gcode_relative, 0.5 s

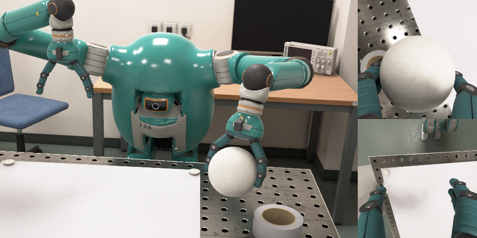R 429 -242 239, 1 0 -100, 0 100 0, 126, tips 0 -75 146, 12 74 147, -12 74 147. L 684 237 134, 31 -19 -93, -39 -92 5, 113, tips 0 66 146, 12 -65 147, -12 -63 147. Camera 1735 156 649, -94 -5 -34, -6 100 4

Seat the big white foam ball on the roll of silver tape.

T2 G91 G1 X33.1 Y93.7 Z-14.5 A3.7 B3.6 C9.7 S97.6
